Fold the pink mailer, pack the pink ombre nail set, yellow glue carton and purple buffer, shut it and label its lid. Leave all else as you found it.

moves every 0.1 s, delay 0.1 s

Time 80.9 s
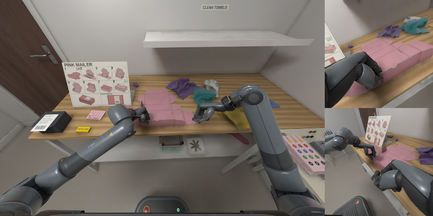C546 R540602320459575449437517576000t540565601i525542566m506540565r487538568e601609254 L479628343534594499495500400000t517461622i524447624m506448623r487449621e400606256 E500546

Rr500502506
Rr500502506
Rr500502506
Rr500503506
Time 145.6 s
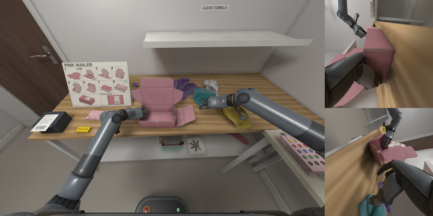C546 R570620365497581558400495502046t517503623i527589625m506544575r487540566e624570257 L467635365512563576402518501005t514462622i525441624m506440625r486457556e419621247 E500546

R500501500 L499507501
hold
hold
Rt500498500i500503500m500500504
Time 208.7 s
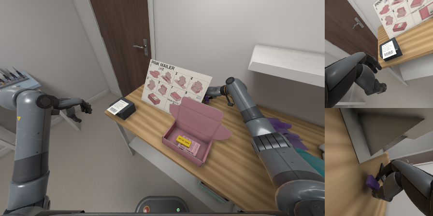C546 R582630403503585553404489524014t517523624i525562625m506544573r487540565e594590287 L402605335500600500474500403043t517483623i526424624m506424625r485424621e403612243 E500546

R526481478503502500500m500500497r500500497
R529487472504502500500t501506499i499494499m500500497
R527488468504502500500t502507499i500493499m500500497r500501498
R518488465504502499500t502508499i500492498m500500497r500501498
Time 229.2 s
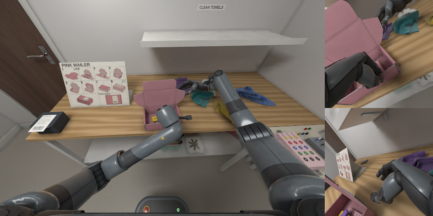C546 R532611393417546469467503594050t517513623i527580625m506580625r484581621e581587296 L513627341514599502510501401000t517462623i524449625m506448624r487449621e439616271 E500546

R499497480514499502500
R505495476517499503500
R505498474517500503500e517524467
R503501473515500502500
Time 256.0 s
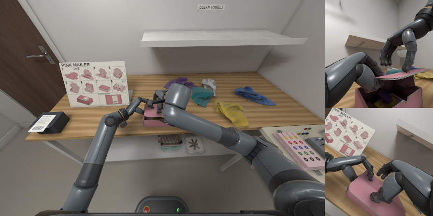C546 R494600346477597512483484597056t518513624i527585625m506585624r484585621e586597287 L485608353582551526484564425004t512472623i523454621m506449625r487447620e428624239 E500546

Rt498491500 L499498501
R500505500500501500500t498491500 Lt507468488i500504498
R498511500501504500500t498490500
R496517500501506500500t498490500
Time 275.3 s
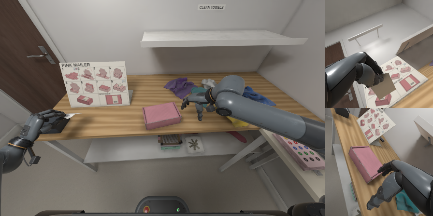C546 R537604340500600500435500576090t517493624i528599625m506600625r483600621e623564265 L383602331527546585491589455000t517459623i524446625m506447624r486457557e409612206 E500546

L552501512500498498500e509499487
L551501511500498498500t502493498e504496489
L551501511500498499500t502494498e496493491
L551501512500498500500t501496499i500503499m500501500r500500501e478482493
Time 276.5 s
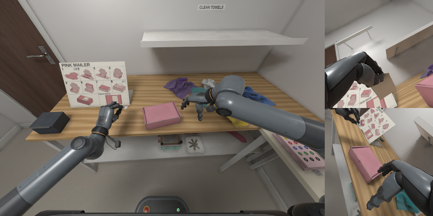C546 R537604340500600500435500576090t517493624i528599625m506600625r483600621e623564264 L448603345519544588501589455000t517459623i524446625m506447625r486457557e387595217 E500546

L552500512499498499500
L551500513500498498500
L551499515500498498500
L551497516499497498500t501494498
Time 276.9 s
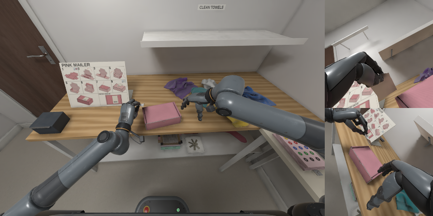C546 R537604340500600500435500576090t517493624i528599625m506600625r483600621e623564265 L470604351517544588505589455000t517459623i524446625m506447625r486457557e396607233 E500546

L550496518499497498500t501493498e543524535
L549494521500497498500e547521534
L547493521500497498500
L541493519500497498500m500503498
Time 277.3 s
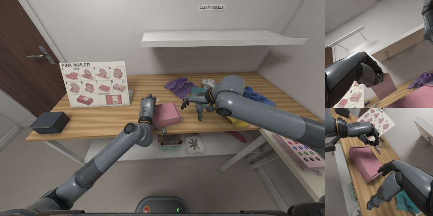C546 R537603340500600500435500576090t517493624i528599625m506600625r483600621e623564265 L492601360514544589510589455000t517459623i524446625m506447625r486457557e414617249 E500546

L531495514500498499500
L515497507
L503499502t502494498m500502499
Lt501496499i500504499
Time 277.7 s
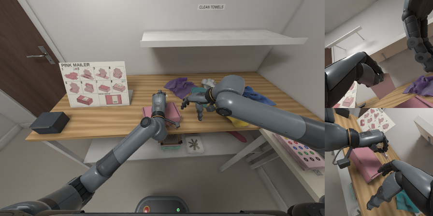C546 R537603340500600500435500576090t517493624i528599625m506600625r483600621e622564264 L502600365511544589512588455000t517459623i524446625m506447624r486457557e427620258 E500546

Lr500500501
hold
Lm500501499r500501502
L499500500
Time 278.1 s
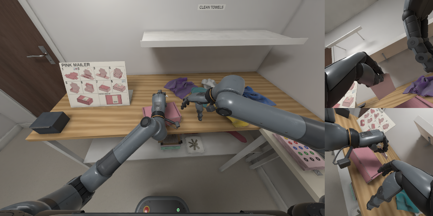C546 R537603340500600500435500576090t517493624i528599625m506600625r483600621e623564264 L502600365512544589512588455000t517459623i524446625m506447624r486457558e427620259 E500546

hold
hold
hold
R497501508500494500500t500503500i500496500m500496500r500495500 L502502495
R493503516500487500500t500509500i499490500m500491500r501490500 L504505490
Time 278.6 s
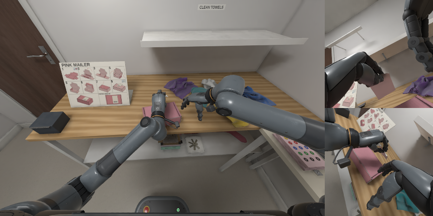C546 R537603340500600500435500576090t517493624i528599625m506600625r483600621e623564265 L502600365512544589512588455000t517459623i524446625m506446624r487458559e427620259 E500546

R491503521500483500500t500511500i499488500m500488500r501487500 L505507488
R491503522500483500500t500510500i499489500m500488500r501488500 L505508489
R491503522500482500500t500510500i499488500m500488500r501488500 L505507488
R490504522500482500500t500510500i499488500m500488500r501488500 L505507488500501500500
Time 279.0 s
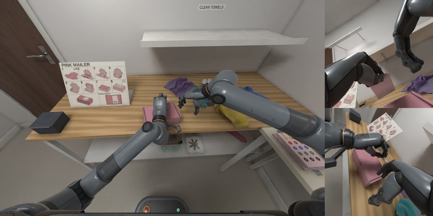C546 R534605348500600500420500560067t517504624i527587625m506588625r484587621e618567273 L504602361512544589512588455000t517459623i524446625m506446624r487458559e427621255 E500546

R490503523500482500500t500509500i499489500m500489500r501490500 L504508489
R490504523500482500500t500509500i500495500m500495500r500495500 L503509490
R491504522501482500500t500498500i500499500m500499500r500497500 L503511490
R491503522501482500500t500506499i500495499m500497499 L502511490
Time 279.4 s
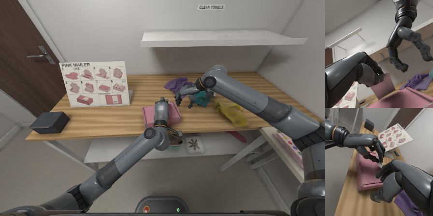C546 R529607358500600499407501536043t517515624i526574625m506575625r485574621e609570284 L506606356513544589511588455000t517459623i524446625m506446624r487458559e427622252 E500546

R491503522500482500500t500501500i500499500m500498500 L502512491
R490503522500482500500t500505499 L502513492
R490504523501482500500t500510499i500496500m500497500 L502513493
R490504522501483500500t500502500i500501500m500499500 L502512494
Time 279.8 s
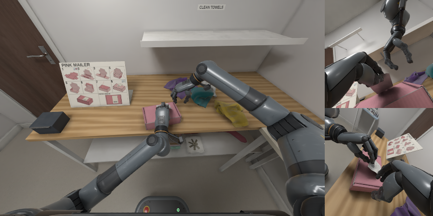C546 R525608367500600499400500509038t517518624i526572625m506573624r485573621e597571295 L507611352513544589511588455000t517459623i524446625m506446624r487458559e427623248 E500546

R492503519500485500500i500501500m500501500 L501513495
R494502516500487500500m500501500 L501512495
R496501509501492500500m500501500 L501507497
L500502499
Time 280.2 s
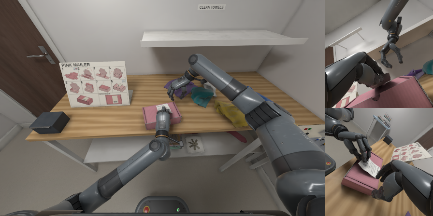C546 R522609376500600499401500486035t517521624i526573625m506573624r485573621e583568303 L507616349513544589511588455000t517459623i524446625m506446624r487458559e427623246 E500546

hold
hold
L500500500
R500500501
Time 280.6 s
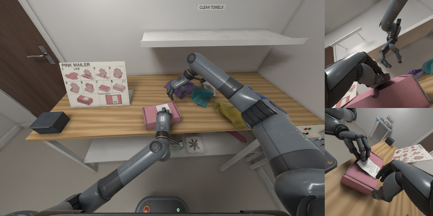C546 R521610376500600500401500484036t517521624i526573625m506573624r485573621e581568304 L507617349513544589511588455000t517459623i524446625m506446624r487458559e427623246 E500546

R492502497
R479505489e500504499
R468508483e499506499
R463509482e496506500
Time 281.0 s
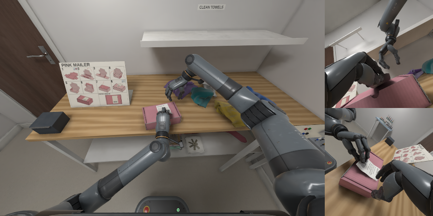C546 R517611374500600500401500484036t517520624i526573625m506573624r485573621e581569304 L507617349513544589511588455000t517459623i524446625m506446624r487458559e427623246 E500546

R465511483e494508500
R471514486
R481516491
R492516495
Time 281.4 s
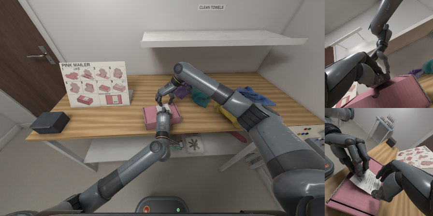C546 R503616367500600500401500484036t517520624i526573625m506573624r485573621e579572304 L507617349513544589512588455000t517459623i524446625m506446624r487458559e428623246 E500546

R498516499
R500516500
R500512500
Lt502493498i500505498m500501500
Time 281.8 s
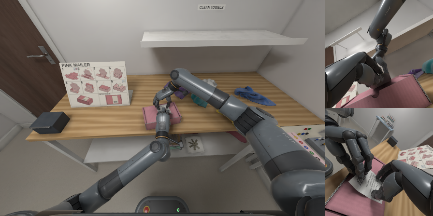C546 R500621366499600500401499484036t517520624i526572624m506573624r485573621e577575303 L507617349513544589511588455000t517460624i524446625m506446624r487458559e427623246 E500546

Ri500502501 Lt502492497r500500499
Rt500501500 Lm500502500r500499499
Lt502492497r500499498
Ri500503501 Lt501496499i500503499m500501500r500500499
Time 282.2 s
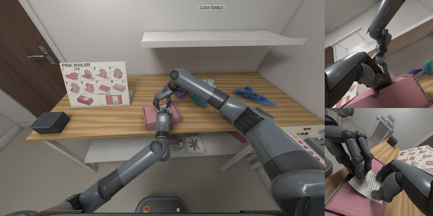C546 R500621367499600501401500484036t517519624i526571624m506573624r485573621e577575304 L507617350512544589511588455000t517460623i524446625m506447625r487458558e427623246 E500546

Rt499502500 L500498501t500500501i500499500m500499500r500501501
Ri500504501 L500497502t500501500m500498500
L500497502t500501500i500498500m500497500
L500497502t501501499i500497500m500497500
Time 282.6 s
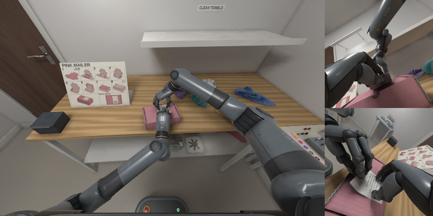C546 R500621367499600501401500484036t517520624i526572625m506573624r485573621e577575304 L507617350512544589511588455000t516462625i524446625m506446625r487458558e427623247 E500546

Rt500502500i500504500 L500497502t501501499i500496500m500497500
L500497502t501506499i501492500m500492500r500501503
Ri500505501 L500497502t501512499i501488500m500487500r500501505
L499498502t502513498i501489500r500501506
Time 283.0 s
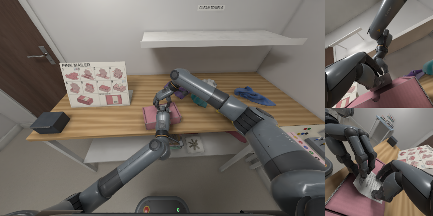C546 R500621367500600501401500484036t517520624i526572624m506573624r485573621e577575304 L507615351513544589511588455010t516468624i525441625m506442625r487459559e427623247 E500546

L499498503t502510498m500493500
L499498502r500500503
L500498502
L501498498t501498500
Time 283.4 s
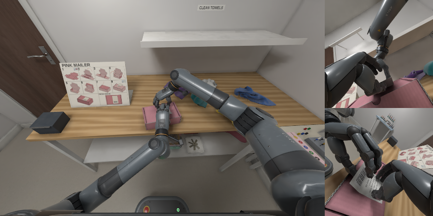C546 R500621367500600501401500484036t517521624i526572625m506573624r485573621e577575304 L507614351513544589511589455036t517482622i526430625m506430625r487460565e427623248 E500546

L502499491t501496500
L503500486t501495500
L505500484t502494500
Rt499501500i500504500 L505500484t501495501
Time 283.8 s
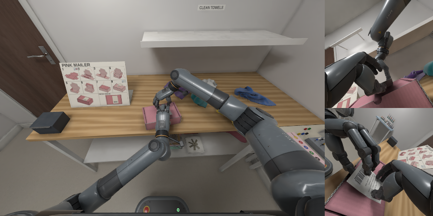C546 R500621367499600500401499484036t518521624i526573625m506573624r485573621e577575303 L508614348513544589511589455035t517481623i526430625m506430625r487460566e427623246 E500546

L503502487
Rt499500500 L500500486t499499501
L495497481
Ri500501500 L484492479
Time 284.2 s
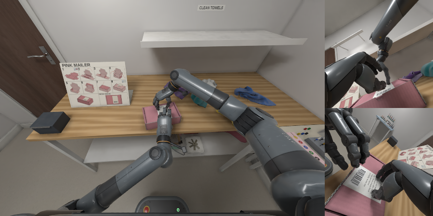C546 R500621367500600501401500484036t517521623i526575625m506573624r485573621e577575304 L509613341513544589512589455030t517477624i526430625m506430625r487460566e427624242 E500546

Rt499500500i500500501 L469486480
Rt499499500 L465484484
Ri500499500m500500501 L473488489
Rm500500501 L481491493
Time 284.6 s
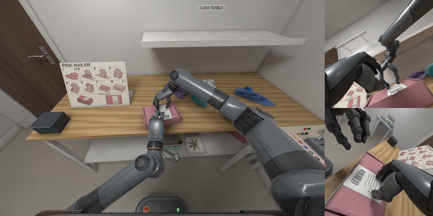C546 R500621367500600501401500484036t517521623i526574625m506573624r485573621e577575304 L498608332513544589512588455030t517477624i526430625m506430625r487460566e416621233 E500546

Rt499500500 L484493494
L490495496500500500500e515503459
Ri500499500 L493498499e538509441
R503510500 Le528505462
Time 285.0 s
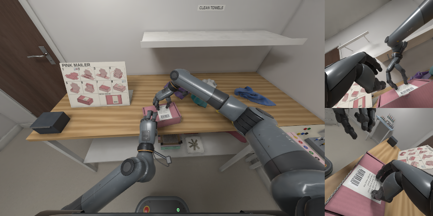C546 R500622366500600501401500484037t517520623i526574625m506572624r485573621e578575303 L492604328513544589511588455030t517477624i526430625m506430625r487460566e414619223 E500546

Rm500501501
Ri500499500 L499502503
hold
R502504501t499497500i500502500m500505501r500503500
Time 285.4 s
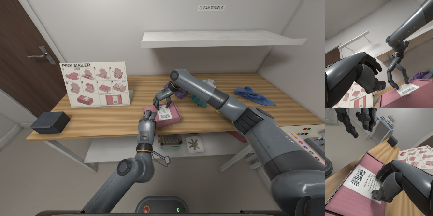C546 R500622367499600501401500484036t516520623i526574625m506572624r485573621e578576304 L491604328513544589512588455030t517477624i526430625m506430625r487460566e421620214 E500546

R502494500i500503500m500506501
R504488494t500496501m500506501
R505487482500499500500t501498500i500501500m500503500
R507493471t501500500m500499500
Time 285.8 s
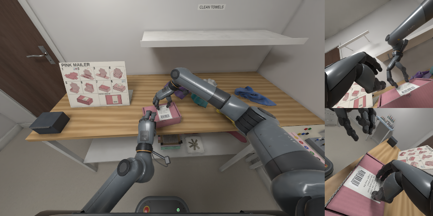C546 R501619365500600500401500484043t516518623i526576625m506577625r485576621e579575302 L491604328513544589512588455030t517477624i526430625m506430625r487460566e421620213 E500546

R509499468499499500500
R507504475499499500500
R503510488
R501515496
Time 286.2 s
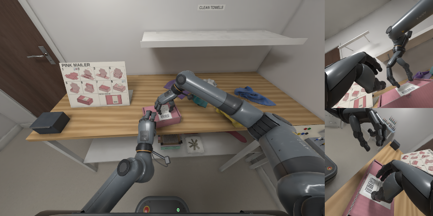C546 R504618353500600500402500482043t516517623i526576625m506577625r485576621e589577298 L491604328513544589512588455030t517477624i526430625m506430625r487460566e421620214 E500546

R500516499m500500499
R500512500
hold
hold
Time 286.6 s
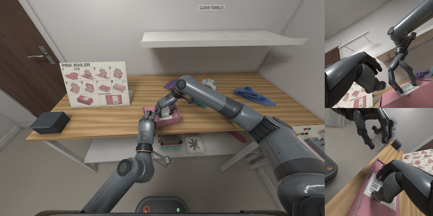C546 R504622353499600501402500482042t516517623i526576625m506576624r485576621e589579297 L491604329513544589512588455030t517477624i526430625m506430625r487460566e421620214 E500546

Rm500501501
L500501501
R501500500t501494500i501507500m500508501r499507500e502496501
R501484500t501486500i501514500m500516501r499512500
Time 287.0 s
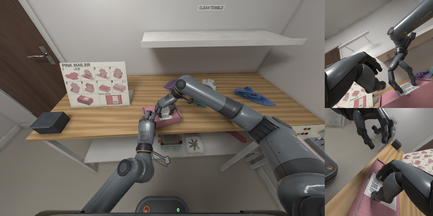C546 R504622353500600501402500482042t516517623i526576625m506575624r485576621e589579297 L491604328513544589512588455030t517477624i526430625m506430625r487460566e421620214 E500546

R505469504500503500500t500485500i501514500m500520500r499513500
R514465510501508501500t500491500i501508500m500509500
R523474515502513502500t500497500i500502500m500501500 L496499501500499500500
R530489520502516503500m500497500 L490500506500497500500
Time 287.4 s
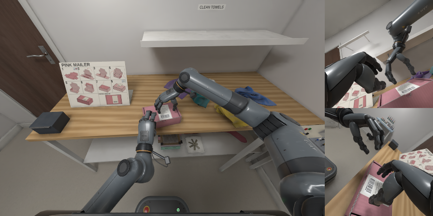C546 R507612354499600500401500488072t517503623i528590625m506594625r484589621e592574297 L491604328513544589512588455030t517477624i526430625m506430625r487460566e421620213 E500546

R533499523501518503500t500501500i500499500 L484500510500495500500
R533501523501519503500 L479500512500494500500
R532500522502519503500m500499500 L477500513500494500500
R532500522502519503500 L476500513500494500500
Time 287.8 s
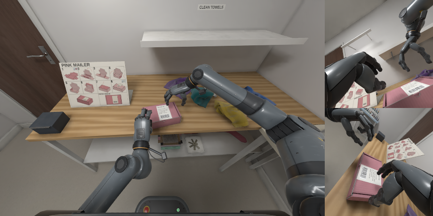C546 R520609363496600503401495513071t517503623i528590625m506591625r484590621e600573291 L484604332507544590515588456030t517477624i526430625m506430625r487460566e420620214 E500546

R532501523502519503500e514497488 L476500513500493500500
R532501523502519502500 L477500513500493500500
R532501522502519502500 L476500513500494500500
R532500522503518503500 L476500513500494500500
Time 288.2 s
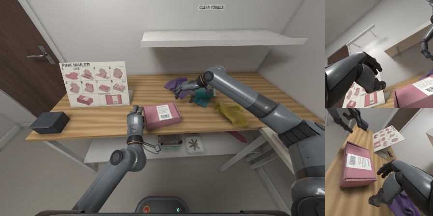C546 R534609374493599507409490541070t517503623i527590625m506590625r484590621e606573287 L473604338499544590519588457030t517477624i526430625m506430625r487460566e420620215 E500546

R532500522503518503500 L476500513500493500500
R532501522502519502500 L477500513500493500500
R532501522502519502500 L477500514500494500500
R532501522502519503500 L476500514500494500500
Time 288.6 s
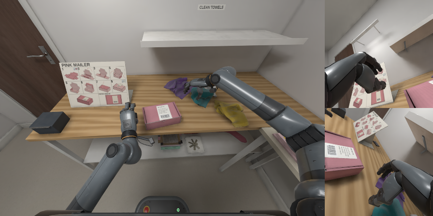C546 R548609384492599513425485564070t517503623i527590625m506590625r484590621e609573283 L463604343491544589523588459030t517477624i526430625m506430625r487460566e420621218 E500546

R531501522502519503500 L476499513500493500500
R532500522502519503500 L477500513500493500500
R532500522502519502500 L477500513500494500500
R532501523502519502500 L477500513500494500500
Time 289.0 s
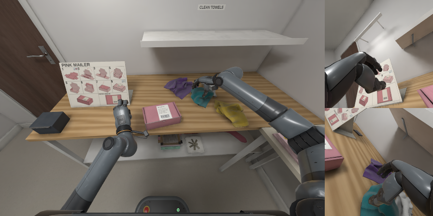C546 R561610394491598518446481582070t517503623i527590625m506590625r484590621e610574282 L452604349482544588526588461030t517477624i526430625m506430625r487460566e420621221 E500546

R529501522503517502500 L479500512500494500500
R526500518502515502500 L483500509500495500500
R518499513502511502500 L489500506500497501500e504501503
R508499506501506501500 Le503501501
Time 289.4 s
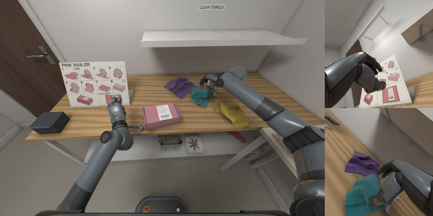C546 R574610403493597522470477592070t517503623i527590625m506590625r484590621e608575283 L443604354475544586530588464030t517477624i526430625m506430625r487460566e420622224 E500546

R502500501
hold
hold
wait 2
L501500499
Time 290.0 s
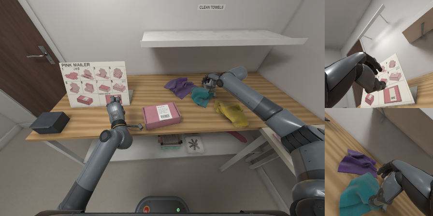C546 R576610405493597523475476594070t517503623i527590625m506590625r484590621e607575284 L442604355474544586529589464030t517477624i526430625m506430625r487460566e421622225 E500546

hold
hold
hold
R497511505496500498500t500502500r500497500
R494523510491500497500t500509500i500496500m500498500
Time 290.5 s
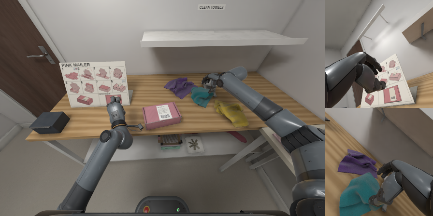C546 R576610405493597523475476594070t517503623i527590625m506590625r484590621e607575284 L442604355474544586529589464030t517477624i526430625m506430625r487460566e421622224 E500546

R492529513489500497500t500503500i500498500r500498500
R493528512490500498500t500506500i500496500m500497500r500499500
R495526507494500498500t500498500i500499500
R498523502498500499500m500499500
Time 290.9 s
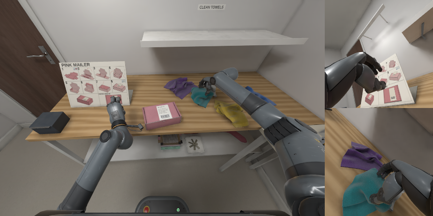C546 R574621409497600509474491596062t517509623i527587625m506588625r484588621e597575293 L442604355474544586529589464030t517477624i526430625m506430625r487460566e421622224 E500546

R500521500i500501500
R501522500500500500500
R500521500
R500519500e496503501
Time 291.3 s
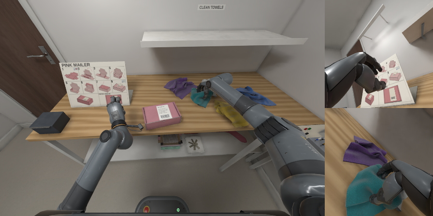C546 R573631410498600507474493596063t517507624i527587625m506587625r484587621e593578295 L442604355474544586529589464030t517477624i526430625m506430625r487460566e421622225 E500546

R500513499
hold
R501505499i500499500
hold
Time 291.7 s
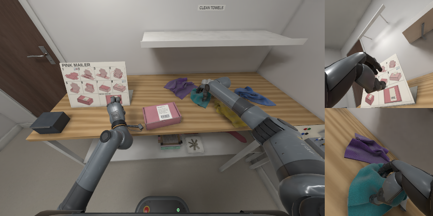C546 R573635410498600508474492596064t517507624i527588625m506587625r484588621e592579295 L442604355474544586529589464030t517477624i526430625m506430625r487460566e421622225 E500546

Rt500503500i500497500m500497500r500497500
Rt500505500i499495500m500495500r500495500
Rt500505500m500495500r500495500
Rt500505500i499494500m500495500r500495500
Rt500504500m500495500r500495500
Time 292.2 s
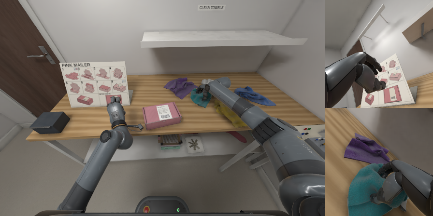C546 R573635410498600508474492596057t517510624i527585625m506584624r484585621e592579295 L442604355474544586529589464030t517477624i526430625m506430625r487460566e421622225 E500546

Rt500504500i499495500m500495500r500495500
Rt500504500i500495500m500495500r500495500
Rt500504500i500495500m500495500r500495500
Rt500504500i500495500m500495500r500495500
